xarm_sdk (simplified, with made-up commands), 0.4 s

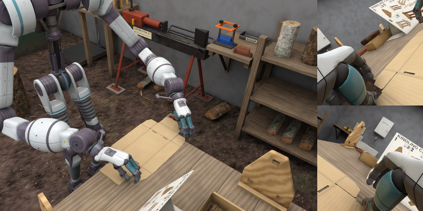R 677 -188 834, 49 11 -86, 85 18 50, 35, tips 21 30 153, 30 85 155, 6 85 155. L 683 183 823, 39 -21 -89, -77 45 -45, 34, tips 21 -31 153, 30 -85 154, 6 -85 154. Base. Camera 1210 -672 1772, -50 61 -62, 77 64 1
right.set_servo_cartesian([677.3, -187.9, 833.6, 149.9, -0.4, 102.4])
right.set_gripper_position(247)
right.move_thumb(20.8, 30.0, 152.6)
right.move_index(29.7, 84.7, 154.5)
right.move_middle(5.9, 85.3, 154.5)
left.set_servo_cartesian([682.8, 182.5, 822.7, -153.3, 0.8, -120.1])
left.set_gripper_position(242)
left.move_thumb(20.9, -31.0, 152.8)
left.move_index(29.6, -85.4, 154.2)
left.move_middle(5.8, -85.3, 154.3)
base.move(0.0, 0.0, 0.0)

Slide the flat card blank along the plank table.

right.set_servo_cartesian([657.6, -188.2, 829.7, 149.9, -0.4, 100.4])
right.set_gripper_position(322)
right.move_thumb(22.0, 19.3, 153.9)
right.move_index(29.7, 84.8, 154.5)
right.move_middle(5.9, 85.5, 154.5)
left.set_servo_cartesian([664.0, 179.9, 822.7, -154.0, 0.1, -124.7])
left.set_gripper_position(244)
left.move_thumb(21.0, -30.6, 152.9)
left.move_index(29.5, -85.6, 154.2)
left.move_middle(5.8, -85.5, 154.3)
